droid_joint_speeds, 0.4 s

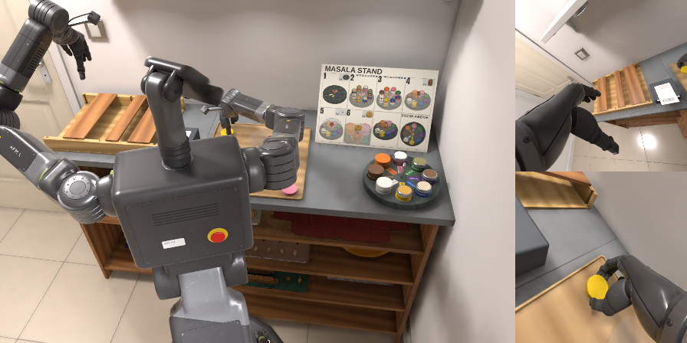R joints 71 23 -80 56 53 -51 37, 670 -170 25, -2 0 -100, 100 7 -2, 45, tips 16 17 124, 24 77 125, 5 76 125, -10 41 62, -21 39 56. L joints 112 45 -65 90 79 -102 41, 495 244 464, 0 0 -100, -100 2 0, 96, tips 15 12 123, 21 -106 124, 4 -106 125, -13 -107 122, -28 -104 102. Torso joints 342. Base. Camera -759 -55 1053, 74 -12 -66, -20 -98 -5

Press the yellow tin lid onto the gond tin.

[0.08, 0.90, 0.03, 1.19, 0.07, -0.32, 0.24, 0.69, 0.000, 0.000, 0.000, 0.000, 0.000, 0.000, 0.000, 0.000, 0.000, 0.000, 0.001, -0.008, -0.001, 0.002, -0.006, 0.00, 0.00, 0.00, 0.00, 0.00, 0.00, 0.00, 0.00, 0.000, 0.000, 0.000, 0.000, 0.000, 0.000, 0.000, 0.000, 0.000, 0.000, 0.000, 0.000, 0.000, 0.000, 0.000, 0.001, 0.000, 0.000, 0.000]
